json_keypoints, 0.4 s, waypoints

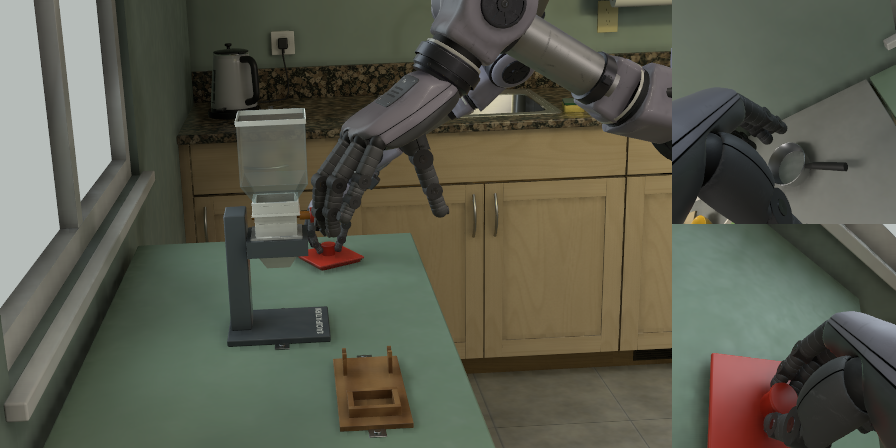R 365 -599 32, 0 0 -100, 95 -33 0, 19, tips 13 30 124, 22 65 126, 5 64 125, -11 40 62, -27 37 56. L 592 425 389, 0 0 -100, -100 0 0, 96, tips 15 12 123, 26 -105 124, 5 -106 125, -16 -106 122, -40 -102 103. Base. Camera 903 1350 660, -26 -92 -28, -96 28 -4
{"right": {"points": [364.7, -598.7, 151.8, 346.2, -592.2, 31.7, 383.5, -605.0, 31.8], "thumb": [13.5, 29.7, 124.1], "index": [22.0, 64.6, 125.7], "middle": [5.0, 63.7, 125.0], "ring": [-11.4, 40.1, 62.4], "little": [-27.0, 37.2, 56.5]}, "left": {"points": [592.1, 425.1, 509.5, 534.2, 425.0, 389.4, 650.2, 425.1, 389.5], "thumb": [15.0, 12.0, 123.1], "index": [25.9, -105.4, 124.4], "middle": [5.0, -106.2, 125.3], "ring": [-16.1, -106.3, 121.7], "little": [-39.7, -102.0, 103.2]}, "base": [0.0, 0.0, 0.000]}

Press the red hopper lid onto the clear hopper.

{"right": {"points": [364.7, -598.7, 153.7, 353.3, -594.6, 33.7, 376.4, -602.6, 33.7], "thumb": [20.5, 68.7, 105.1], "index": [20.0, 42.8, 116.7], "middle": [5.0, 45.6, 116.0], "ring": [-11.4, 40.1, 58.3], "little": [-27.0, 37.2, 54.5]}, "base": [0.1, 0.0, 0.000]}
